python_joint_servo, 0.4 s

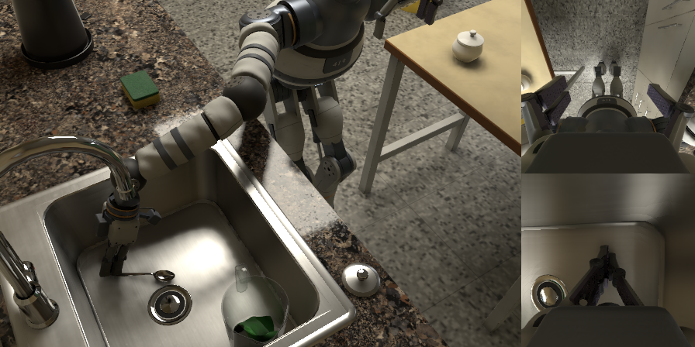R joints 125 31 -72 67 84 -48 -8, 320 -750 24, 15 -42 -90, -99 0 -17, 0. L joints 160 10 97 85 -43 -106 85, 281 -6 343, 0 0 -100, 0 -100 0, 120. Torso joints 377. Camera 950 -755 960, -56 33 -76, 50 86 1
right.servo_j([2.178, 0.548, -1.250, 1.169, 1.458, -0.845, -0.146])
right.gripper.move(0.000)
left.servo_j([2.793, 0.177, 1.689, 1.482, -0.751, -1.845, 1.477])
left.gripper.move(0.120)
torso.move(0.377)

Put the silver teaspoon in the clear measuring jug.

right.servo_j([2.258, 0.533, -1.320, 1.190, 1.398, -0.906, -0.135])
right.gripper.move(0.028)
left.servo_j([2.794, 0.176, 1.689, 1.482, -0.752, -1.845, 1.477])
